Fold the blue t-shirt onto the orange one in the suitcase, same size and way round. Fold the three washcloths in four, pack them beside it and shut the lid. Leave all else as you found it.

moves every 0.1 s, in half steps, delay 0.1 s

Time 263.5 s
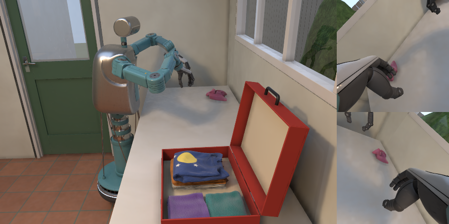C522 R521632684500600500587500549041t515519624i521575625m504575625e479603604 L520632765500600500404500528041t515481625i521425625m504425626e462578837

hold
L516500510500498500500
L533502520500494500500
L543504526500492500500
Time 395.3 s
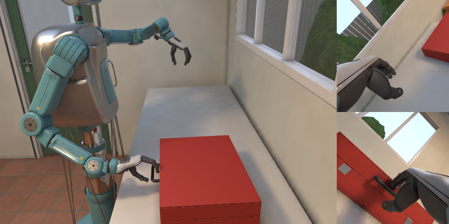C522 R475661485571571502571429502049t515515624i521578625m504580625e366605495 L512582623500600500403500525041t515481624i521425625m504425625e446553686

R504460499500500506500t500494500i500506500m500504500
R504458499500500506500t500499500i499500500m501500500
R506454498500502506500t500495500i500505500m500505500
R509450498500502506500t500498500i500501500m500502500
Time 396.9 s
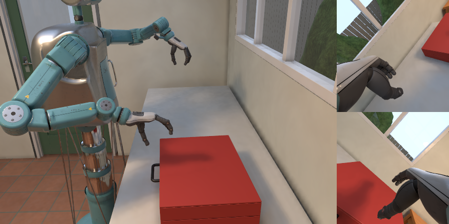C522 R486617484543590501590457502090t515494624i521600626m504597625e381579446 L512582623500600500403500525041t515481624i521425625m504425625e446553686

R524460500499500511500t500496499i500504499m500507500
R521464500499500511500t500496499i500504499m500507500
R516476500i500503499
R507488499
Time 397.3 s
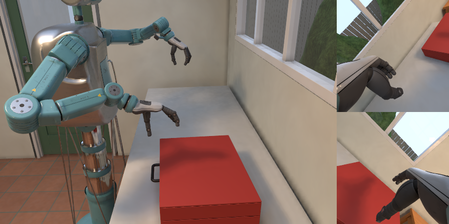C522 R491610484535594501594465502096t515489623i521605625m504605626e392573439 L512582623500600500403500525041t515481624i521425625m504425625e446553686

hold
R500500500500500500500
hold
hold
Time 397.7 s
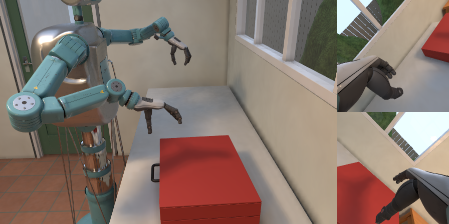C522 R491609484535594501594465502096t515488623i521606624m504607626e392573439 L512582623500600500403500525041t515481624i521425625m504425625e446553686

hold
hold
hold
hold
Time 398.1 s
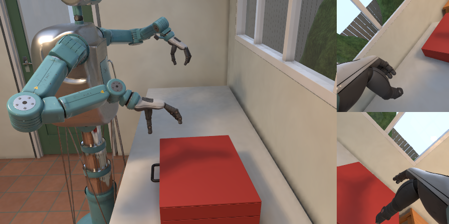C522 R491609484534594501594466502096t515488623i521606624m504607626e392573439 L512582623500600500403500525041t515481624i521425625m504425625e446553686

hold
hold
hold
hold
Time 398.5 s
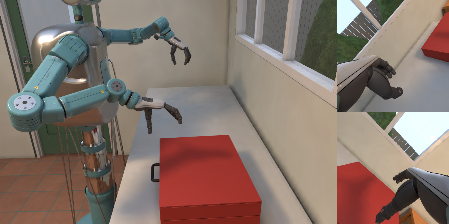C522 R491609484534594501594466502096t515488623i521606624m504607626e392573439 L512582623500600500403500525041t515481624i521425625m504425625e446553686

done
